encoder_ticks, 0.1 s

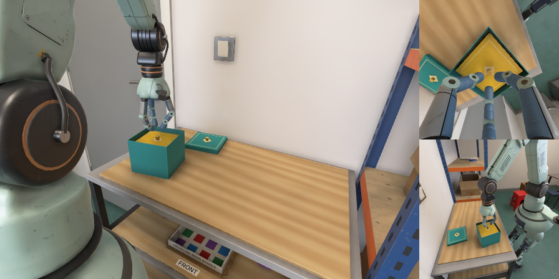R joints -10 13 120 -2 40 -95, 388 68 159, 0 0 -100, -29 96 0, 23, tips 0 -19 146, 17 10 146, -17 10 146. Torso joints 285. Base. Camera -174 -293 417, 86 28 -43, 32 -95 3
1937,2195,3412,2025,2502,963,23,0,-19,146,17,10,146,-17,10,146,285,0,0,2048

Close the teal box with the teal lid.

1958,2222,3366,2030,2521,938,23,0,-19,146,17,10,146,-17,9,146,285,0,0,2048
